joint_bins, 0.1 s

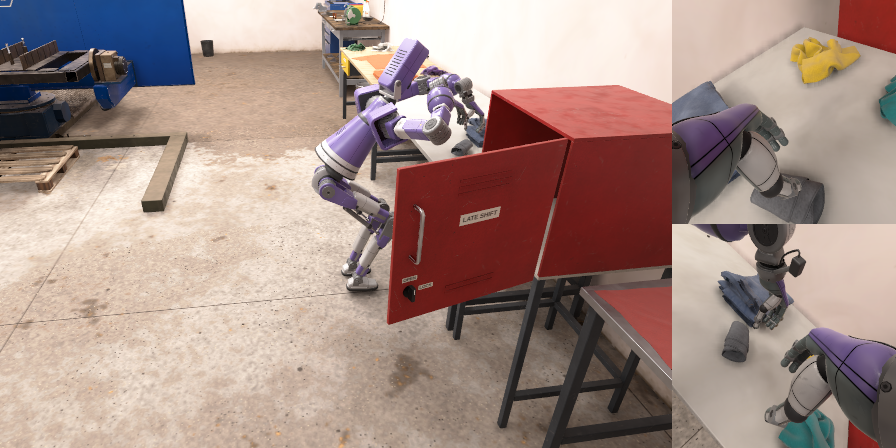R joints 151 70 -70 138 96 -88 54, 399 -177 1022, 5 2 -100, 96 29 5, 62, tips 15 8 125, 21 85 125, 4 85 126, -13 86 122. L joints 138 20 -84 89 85 -78 63, 563 -49 943, -25 -16 -96, -95 21 21, 51, tips 14 -14 124, 21 -80 126, 4 -80 126, -13 -80 122. Torso joints 261. Base. Camera -487 -2308 1742, 13 86 -50, 99 -15 0

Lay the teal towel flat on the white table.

128 128 128 128 129 128 128 165 128 128 128 128 128 128 128 128 128 128 128 128 128 128 128 128 128 128 128 134 128 128 128 128 128 128 128 128 128 128 128 128 128 128 123 126
